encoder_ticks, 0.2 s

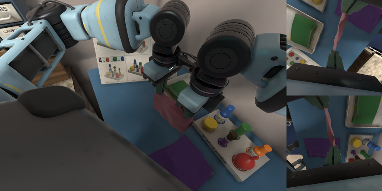R joints 128 7 -90 100 98 -90 17, 413 45 162, 1 0 -100, 97 -23 1, 2. L joints 121 41 -82 117 95 -97 -27, 443 159 162, 0 -1 -100, -97 23 0, 2. Torso joints 368. Base. Head 36 52. Camera 187 44 482, 50 36 -79, 59 -81 0
3504,2129,1029,3191,3160,1025,2237,2,3423,2516,1117,3376,3126,942,1736,2,368,0,0,2048,2458,2640

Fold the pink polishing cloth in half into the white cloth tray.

3504,2129,1029,3192,3161,1025,2237,0,3423,2516,1117,3379,3125,943,1743,0,368,0,0,2048,2457,2640
